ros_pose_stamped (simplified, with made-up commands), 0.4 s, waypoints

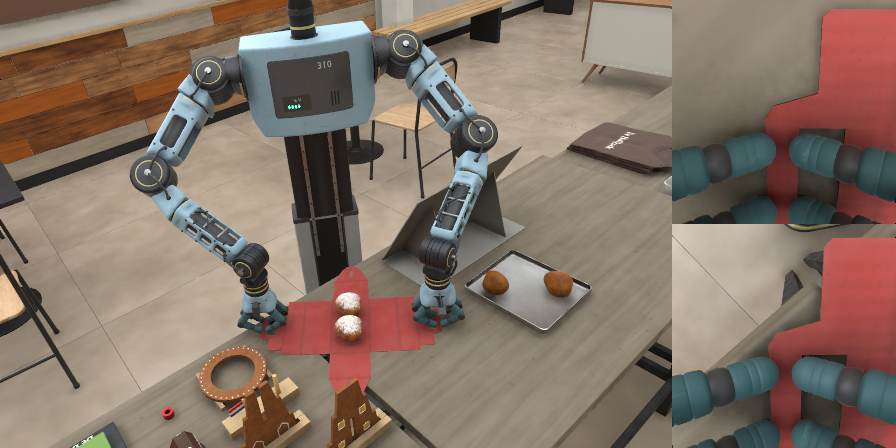R 363 -209 -3, 0 -2 -100, 16 99 -2, 6, tips 19 -10 109, 19 12 109, -19 12 109, -19 -10 109. L 438 223 -7, 0 1 -100, -17 -99 -1, 6, tips 19 10 109, 19 -12 109, -19 -12 109, -19 10 109. Base. Camera 1357 -56 939, -83 5 -55, 13 99 -10
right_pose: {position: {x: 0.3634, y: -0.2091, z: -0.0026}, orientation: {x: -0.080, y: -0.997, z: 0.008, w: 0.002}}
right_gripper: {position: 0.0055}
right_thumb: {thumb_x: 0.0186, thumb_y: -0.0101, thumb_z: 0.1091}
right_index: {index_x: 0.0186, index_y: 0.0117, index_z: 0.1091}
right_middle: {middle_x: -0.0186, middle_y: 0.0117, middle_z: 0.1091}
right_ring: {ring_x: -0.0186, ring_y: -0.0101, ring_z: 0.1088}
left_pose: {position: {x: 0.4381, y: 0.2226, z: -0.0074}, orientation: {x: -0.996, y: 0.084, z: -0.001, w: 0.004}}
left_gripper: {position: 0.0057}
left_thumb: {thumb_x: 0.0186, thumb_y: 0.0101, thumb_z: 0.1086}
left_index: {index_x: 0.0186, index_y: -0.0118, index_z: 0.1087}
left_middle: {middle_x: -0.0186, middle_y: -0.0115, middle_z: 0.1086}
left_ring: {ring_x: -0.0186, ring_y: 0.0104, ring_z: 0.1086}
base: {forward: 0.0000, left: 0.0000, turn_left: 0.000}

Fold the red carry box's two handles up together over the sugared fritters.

right_pose: {position: {x: 0.3643, y: -0.2055, z: 0.0306}, orientation: {x: -0.085, y: -0.989, z: 0.122, w: 0.011}}
right_gripper: {position: 0.0000}
right_thumb: {thumb_x: 0.0186, thumb_y: -0.0074, thumb_z: 0.1075}
right_index: {index_x: 0.0186, index_y: 0.0048, index_z: 0.1042}
right_middle: {middle_x: -0.0186, middle_y: 0.0053, middle_z: 0.1046}
right_ring: {ring_x: -0.0186, ring_y: -0.0042, ring_z: 0.1048}
left_pose: {position: {x: 0.4369, y: 0.2206, z: 0.0310}, orientation: {x: -0.990, y: 0.087, z: -0.010, w: 0.115}}
left_gripper: {position: 0.0000}
left_thumb: {thumb_x: 0.0186, thumb_y: 0.0060, thumb_z: 0.1057}
left_index: {index_x: 0.0186, index_y: -0.0053, index_z: 0.1050}
left_middle: {middle_x: -0.0186, middle_y: -0.0048, middle_z: 0.1046}
left_ring: {ring_x: -0.0186, ring_y: 0.0042, ring_z: 0.1047}
base: {forward: -0.0002, left: 0.0001, turn_left: 0.000}
